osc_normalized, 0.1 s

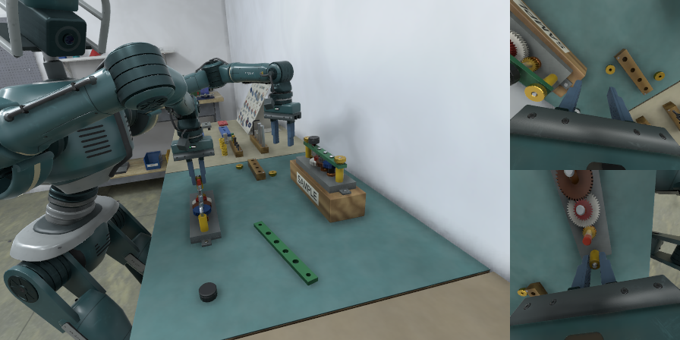R 282 108 67, 0 0 -100, -93 -37 0, 17. L 519 272 127, 0 0 -100, -84 55 0, 48. Base. Camera 593 -595 384, -18 91 -37, 98 16 -8

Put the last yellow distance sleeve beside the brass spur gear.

[0.000, 0.000, -0.016, 0.000, 0.000, 0.000, 1.00, 0.000, 0.000, 0.000, 0.000, 0.000, 0.000, 0.13, 0.000, 0.000, 0.000]
